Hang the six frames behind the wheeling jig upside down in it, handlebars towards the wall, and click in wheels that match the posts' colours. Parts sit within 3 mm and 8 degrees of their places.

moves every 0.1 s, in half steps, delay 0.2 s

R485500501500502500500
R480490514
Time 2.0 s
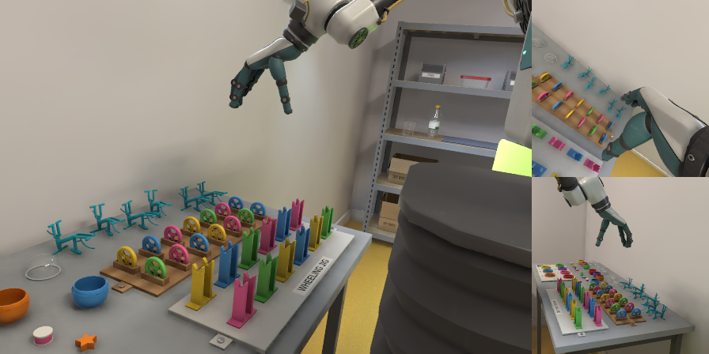C516 R500523457502600498406502534096t515488623i521606624m504606625r487607622l472604602e587433452

R479492510501506504500
R477494503501502506500
R472488504502500511500
R466484505501500515500
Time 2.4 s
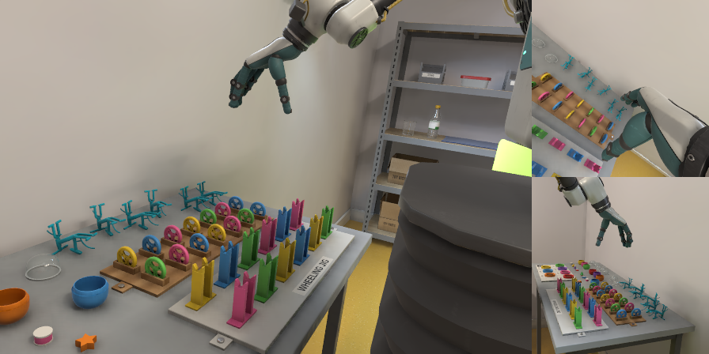C516 R499522458501600499406502535096t515488623i521606624m504606625r487607622l472604602e587433452

R462478506502498519500
R457474507501498523500
R454468506500496527500
R450462505500496529500
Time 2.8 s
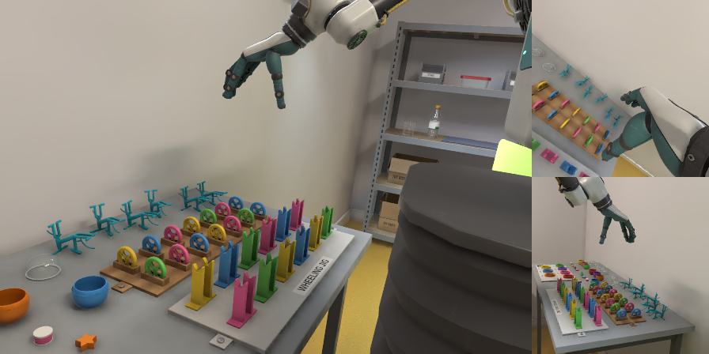C516 R495518459491600500405492531096t515488623i521606624m504606625r487607622l472604602e589435453

R446458502501492531500
R445454500503490533500
R447452500507486534500
R449450499511484535500
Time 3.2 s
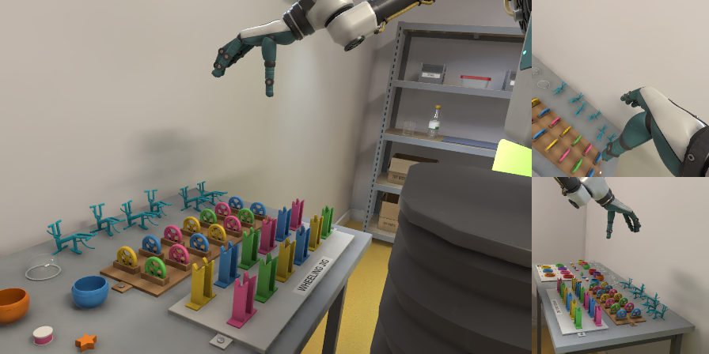C516 R489510460473596502406473522096t515488623i521606624m504606625r487607622l472604602e594440455

R453448498511484535500
R461450493513482534500
R469458491515476532500
R472456453515476536500
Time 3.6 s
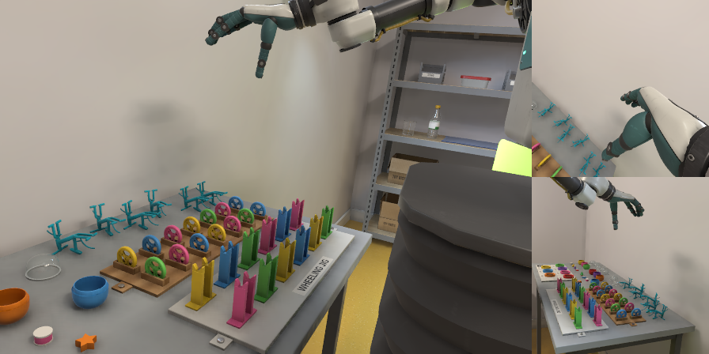C516 R485500461454588505412453512096t515488623i521606624m504606625r487607622l472604602e600448457

R470456450514482538500
R469456466514482540500
R466470478516480536500
R463488471520478531500
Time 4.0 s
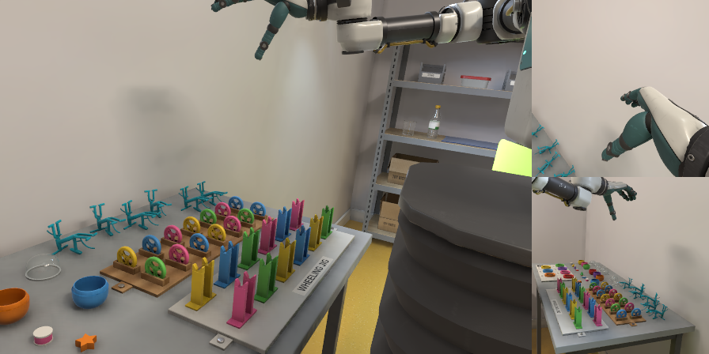C516 R486486455431572506428431493096t515488623i521606624m504606625r487607622l472604602e609466459

R462502469527480525500
R456476505522482540500e472654471
R443464516512478548500
R435524469523474524500
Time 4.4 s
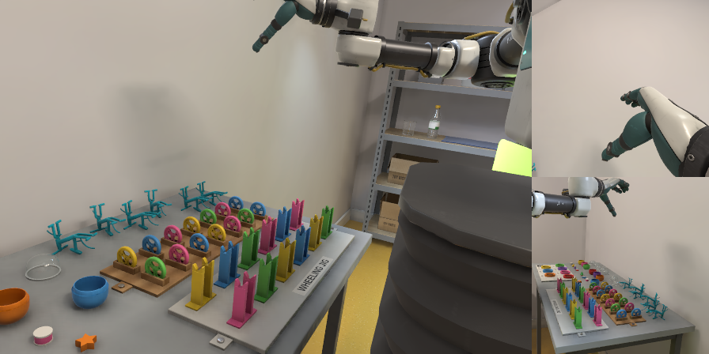C516 R488483451418557504443421475096t515488623i521606624m504606625r487607622l472604602e612487457

R425590440566488498500
R439596435579496495500
R454580447564496498500
R460574450548490496500
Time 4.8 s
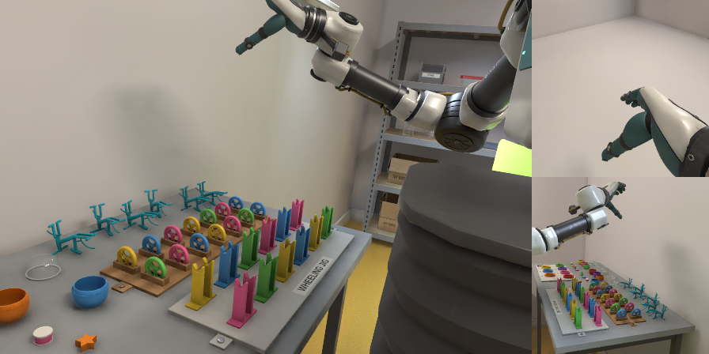C516 R481487447409540504464423448096t515488623i521606624m504606625r487607622l472604602e597518448

R457578454543490493500
R452580457537490492500
R452580457533492491500
R452578457529492488500
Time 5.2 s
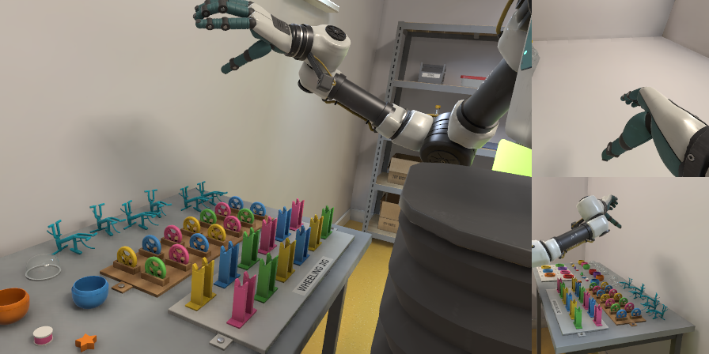C516 R476499439409540508467439428096t515488623i521606624m504606625r487607622l472604602e589529441

R452576457526492485500
R452576459525492481500
R454572459523494480500
R454570459521494480500
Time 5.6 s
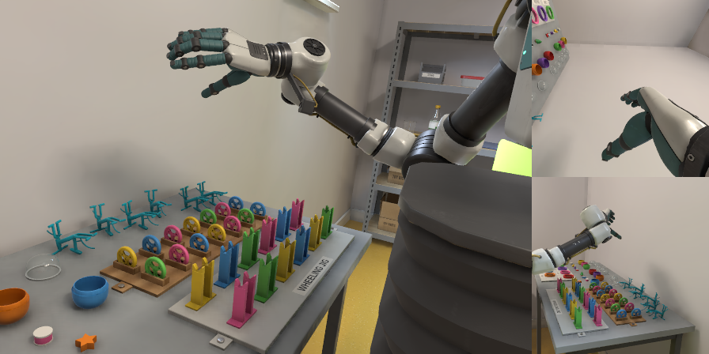C516 R468513431411545511467456416096t515488623i521606624m504606625r487607622l472604602e579537432

R456566459516496481500
R457560462516496481500
R461554465515496481500
R465550465513496480500
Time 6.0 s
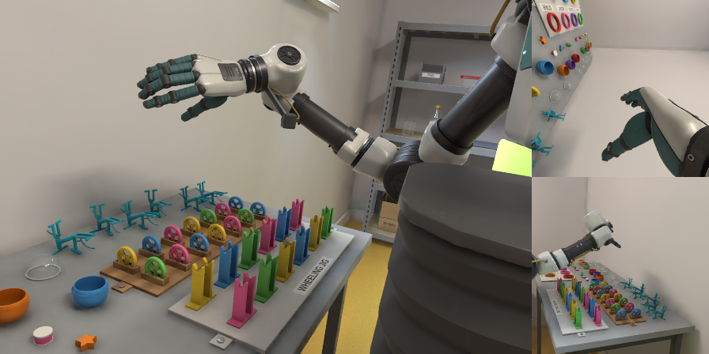C516 R461525425417553514466470411096t515488623i521606624m504606625r487607622l472604602e568542422

R467546466513496480500
R470540469512498482500
R472534471510498484500
R477532472507498485500
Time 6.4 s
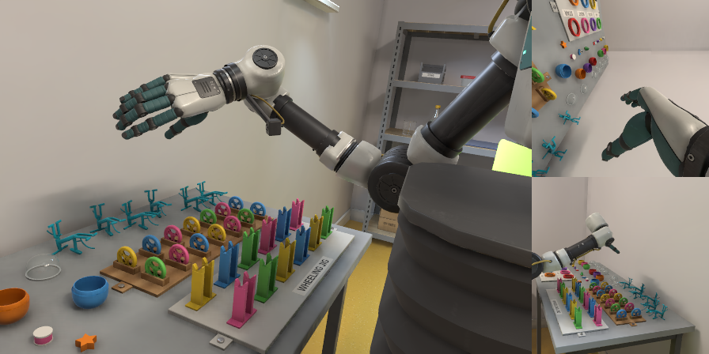C516 R455535418425563518465485407096t515488623i521606624m504606625r487607622l472604602e559543414

R479526475507498487500
R482522480507498489500
R485518484504500491500
R489514487504500493500
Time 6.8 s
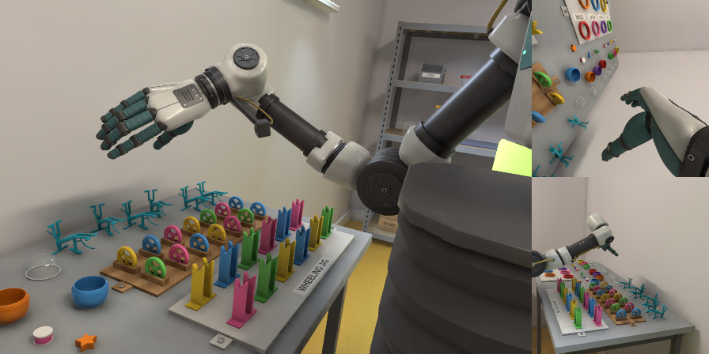C516 R451541413431569521465494406096t515488623i521606624m504606625r487607622l472604602e552543408

R490510492503500495500
R491508494
hold
R496506499
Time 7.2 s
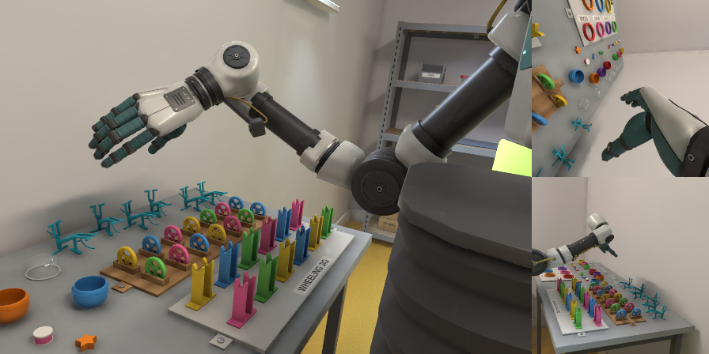C516 R450543411434571523465498406096t515488623i521606624m504606625r487607622l472604602e549543406

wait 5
R492508500
R490508500
hold
R494506499
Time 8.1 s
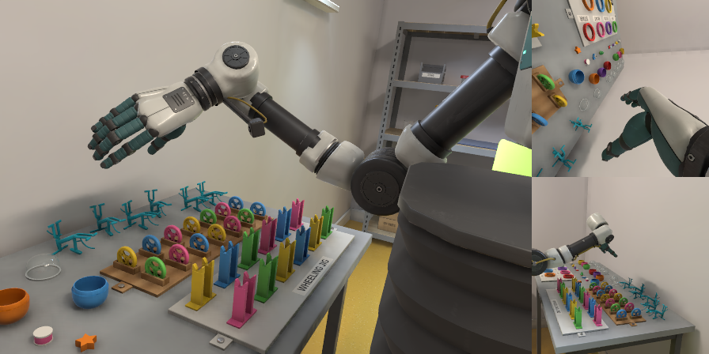C516 R450543411434571523465498406096t515488623i521606624m504606625r487607622l472604602e549543405

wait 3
Rr500499500
Ri501500500m501500500r500482501l500494503
Ri502500500r501452490l503467506
Ri502500500m502500500r502437461l507440489
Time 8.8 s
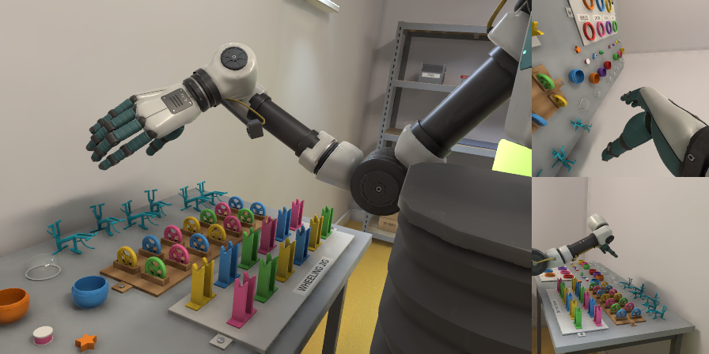C516 R449543410434571523465498406096t515488623i521606624m504606625r487607622l472604602e549543405

Rr502455449l507443460
Rr501481459l502469455
Ri501500500r501497483l501494469
Rr501500496l501501491
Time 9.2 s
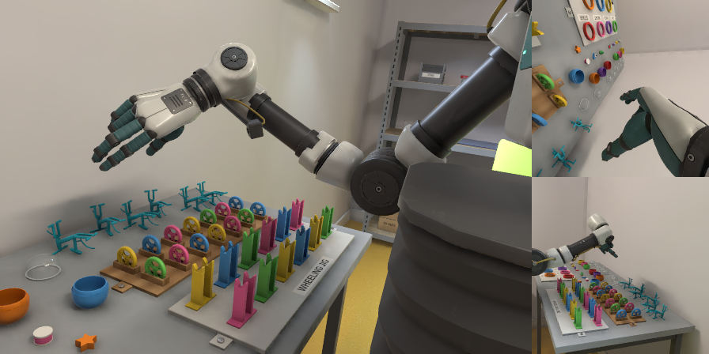C516 R449543410434571523465498406096t515488623i523606624m506606625r489542588l478545592e549543405

R494508501t500504501i500494501m500495500r500501495l501501495
R478530505500500498500t500512501i500485501m500488500
R459558511t500511501i500486501m500488500r500500497l500500498
R439582517t500513500i500489500m500488500
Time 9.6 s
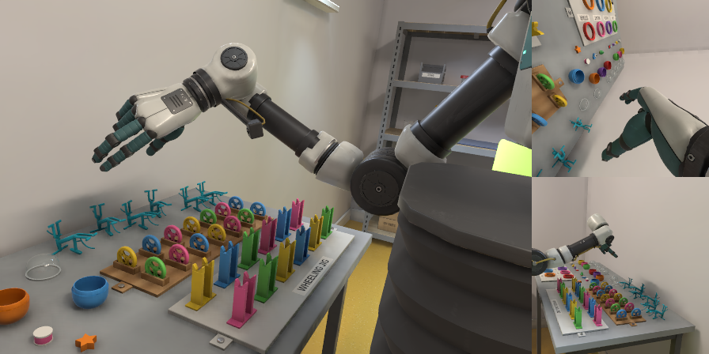C516 R449544410434571523465498406096t515488623i524604625m506605625r490540569l479539562e549543405

R432594520500502498500t500512500i500489500m500488500
R428598521501502496500t500513500i500489500m500488500
R430596521t500513500i500489500m500488500
R440582520t500511500i500488500m500488500
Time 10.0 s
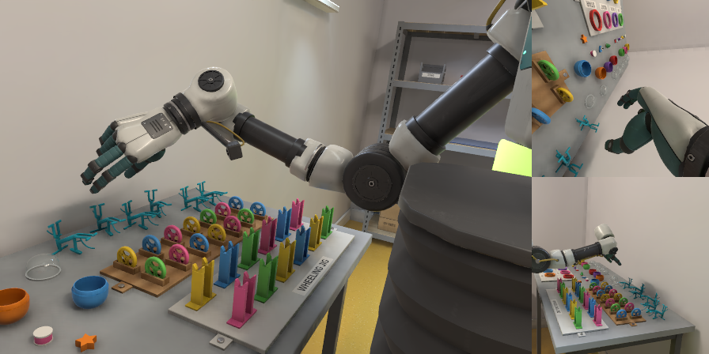C516 R440557413435572523466498406069t515504624i524587626m506590625r490540566l479539560e544541404

R451568516502502498500t500510500i500488500m500488500
R467544509t500509500i500494500m500489500
R481524504t500508500i500496500m500495500
R489512502t500503500m500497500
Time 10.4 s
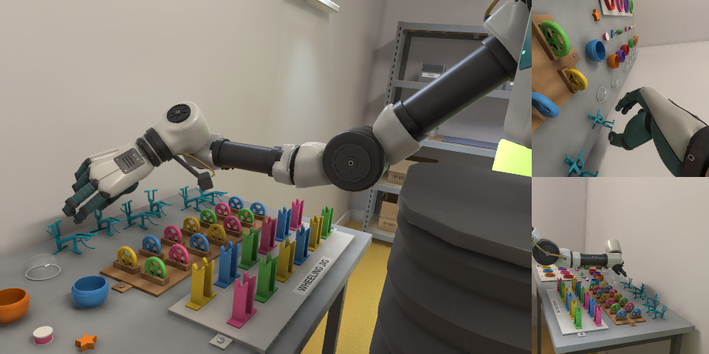C516 R429572417436574523465500406039t515518624i524572626m506574625r490540566l479539560e535534405

Rt500499500
Rt500503499i500496499m500496499r500500499l500500499
Rt500502500i500499500m500499500l501500500
Rl501500500
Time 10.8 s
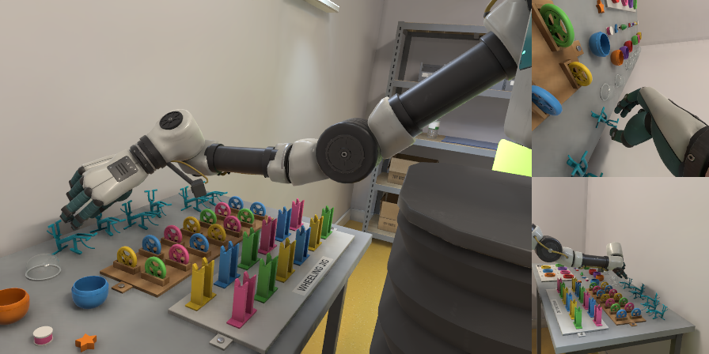C516 R427575417436573524465500406029t515524624i524568626m506568625r490540566l479539560e533532405

Rl500500501
Ri500501500
R490516500
R480538496498500500500
R472556498t500505500i500494500m500495500
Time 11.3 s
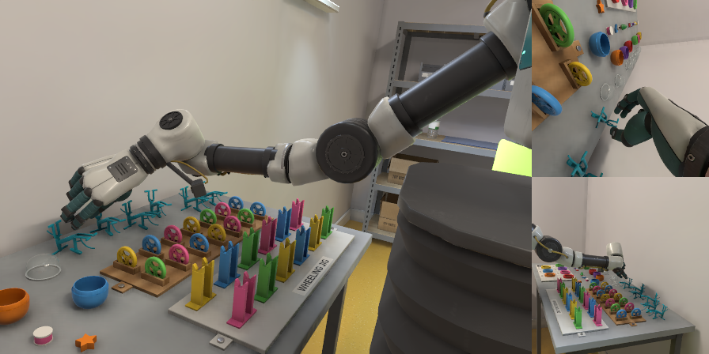C516 R427575417436573524465500406026t515526624i524567626m506567625r490540566l479539560e533532405

R469562501498502502500i500494500
R474552506t500505500i500494500m500495500l500500499
R485532505500502500500t500504500i500494500m500495500
Rt500504500i500494500m500495500
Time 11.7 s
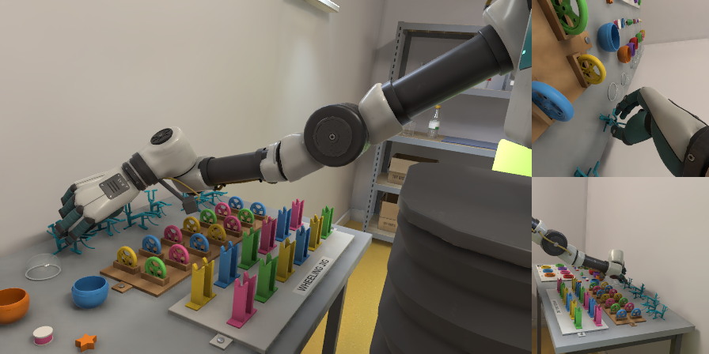C516 R423584417436573523465499406017t515530624i524562626m506563625r490540566l479539560e528526405

Rt500504500i500494500m500495500r500500501
Rt500505500i500494500m500495500
Rt499505500i500494500m500495500
Rt499505500m500494500
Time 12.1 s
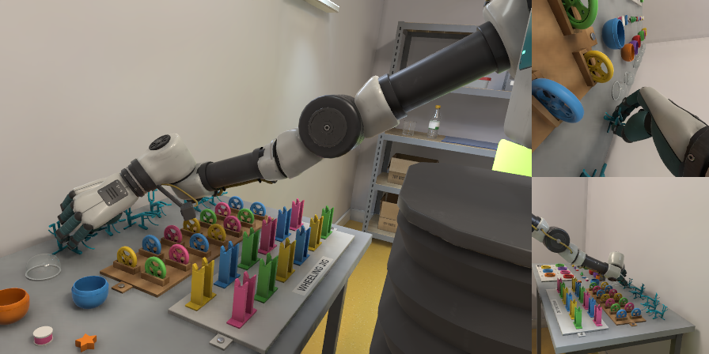C516 R423586417436573524464499407007t516535625i524556626m506557626r490540566l478539559e525523406

Rt500503499i499497499m500498499
Rt501508497i499496498m500497498r500501498l501500499
Rt502513495i498495497m500496496r500500497l501500497
Rt502513495m500495497
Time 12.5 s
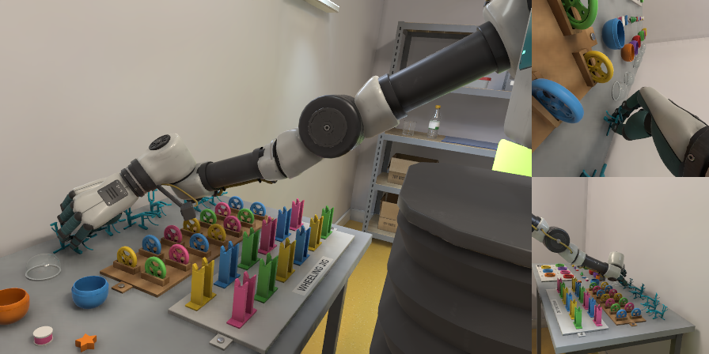C516 R423586417436573524464499407003t515535625i524552626m506554626r490540566l478539559e525523406

Ri498494498m500494497r500500497
Rr500500497l501501497
Rt501511497i499493498r500500497
R489508502r500500497
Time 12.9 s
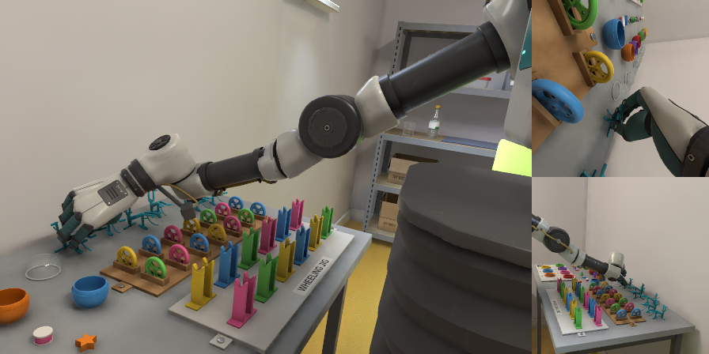C516 R423586417436573524464499407001t516538624i523553626m507554625r490540563l479539556e525523406

R492494500r500500497l500500498
R498462498
R512438492i498495498r500501497l500500498
R532432485498500498500
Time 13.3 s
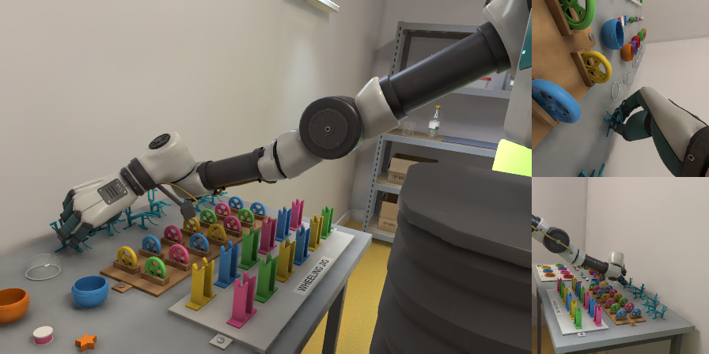C516 R423584417436573524464499407001t515537624i524551626m507554625r491540559l479540553e526523405

R549440474497500495500
R567454464495502495500t502512496r499501499l500501499
R581470457493502494500
R590482453493502494500
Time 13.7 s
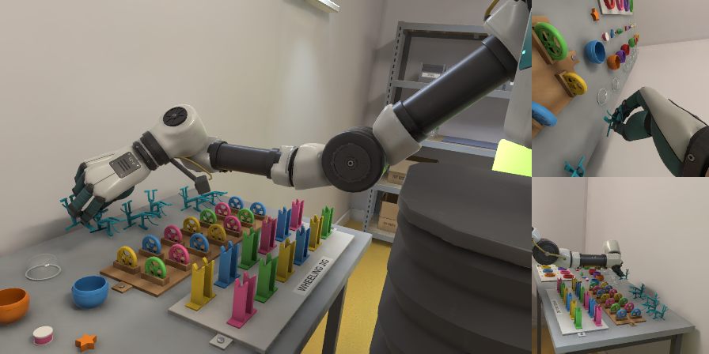C516 R431571414438575523464499407001t515537624i523552626m507554625r491541557l479540552e536535403

R595482451493502494500r500502499l500501500
R595484449493502494500
R593486449493504494500
R595488449493504494500
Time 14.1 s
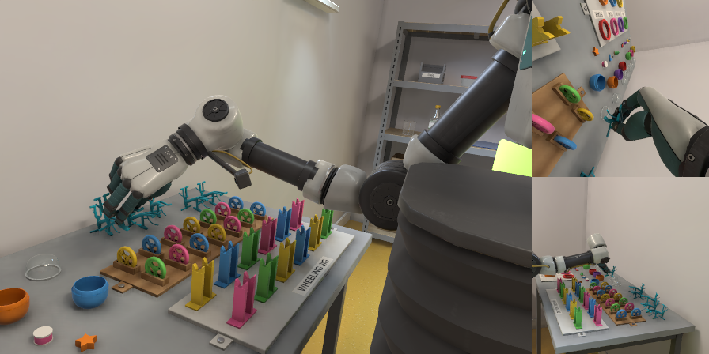C516 R450567405441578521462496408001t516537624i524552626m507554625r490542556l478541551e551546398

R593490449493502494500
R593494449493502494500
R594498447493502494500
R596502448493502494500
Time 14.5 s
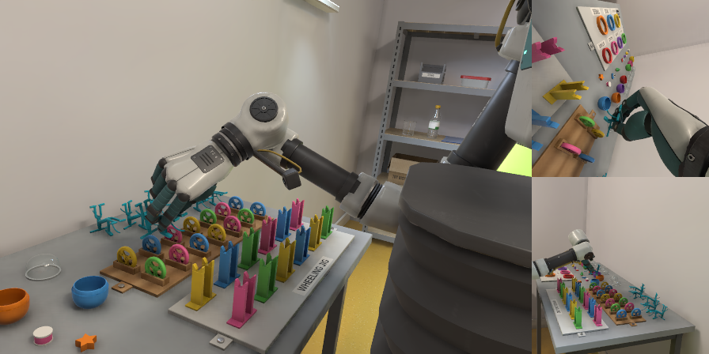C516 R469564395444581520459494409001t516537624i524552626m507554625r490543556l478542551e567553392

R591504451493502496500
R577506456493502496500
R557506466495502497500
R531506478
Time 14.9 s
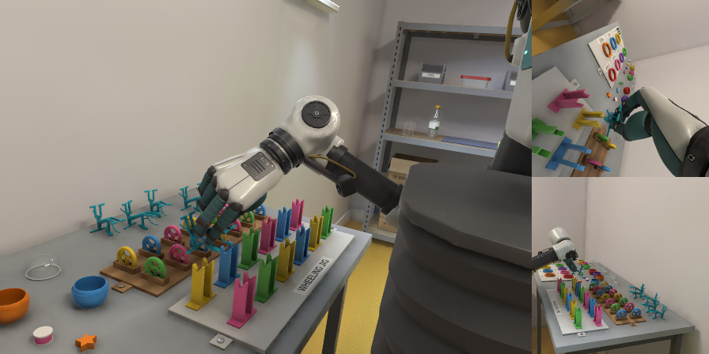C516 R489563386447583517457491410001t516537624i523552626m507554625r490543556l478542551e584556386

R511506488
hold
hold
hold
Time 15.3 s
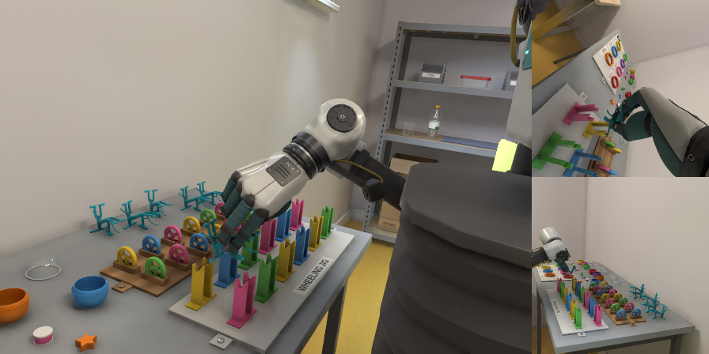C516 R496563382448584515457490410001t516537624i524552626m507554625r490543556l478542551e592556383

R497524495498500498500
R498542491497500495500
R498556491
R495556495
R494552499
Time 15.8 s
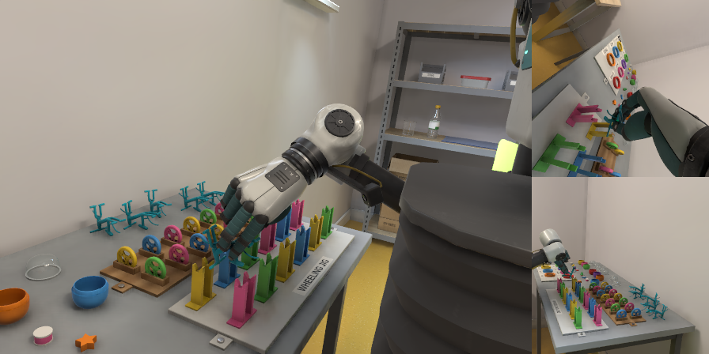C516 R496567381449585514457489410001t516537624i523552626m507554625r490543556l478542551e593556382

R494546501
R494540501
R496540499t502510497i500496499m499496498
R501532496t501503499i500499499m500499499
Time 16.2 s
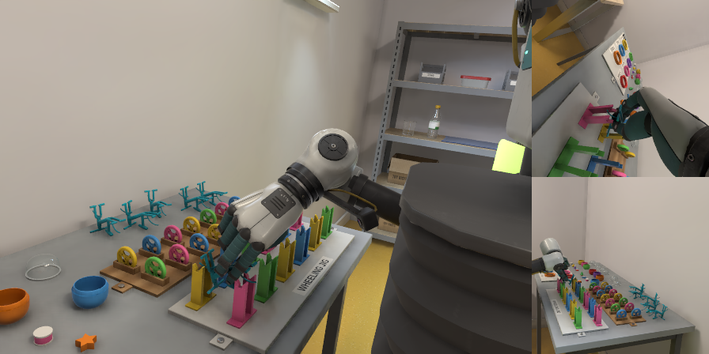C516 R495575381449585514457489411001t515537624i523552626m507554625r490543556l478542551e596556380

Rt500499500i500501500m500501500
R507520495502498498500t500497500i500504500m500503500
Rt500496500i501506500m500505500
Rt500491499i501514501m500510500r500498504l500500503
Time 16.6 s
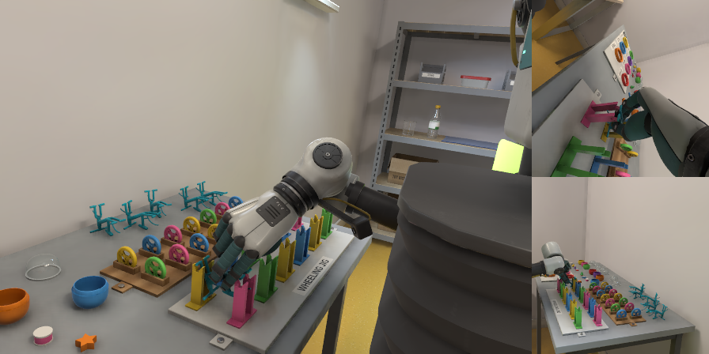C516 R494578382449585513456488411002t515536625i523551625m507555625r490543556l478542551e596556380

Rt500492499i502516500m500508500r500499504l500499503
Rt500496500i501514499r500498507l501498506
Rt500501500i501505499
Ri500499500r500500503l500500503
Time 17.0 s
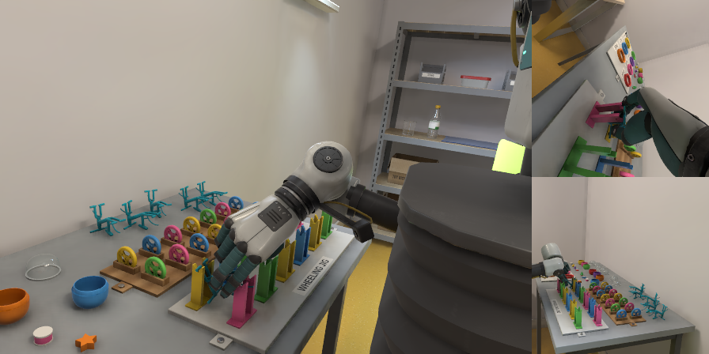C516 R495580381450586513457489411020t515528624i523563626m507564625r490542559l478541553e597556379

Ri500496501r500500502l500500502
Rr500500502l500500502
Ri500498500
Ri500499500r500500502
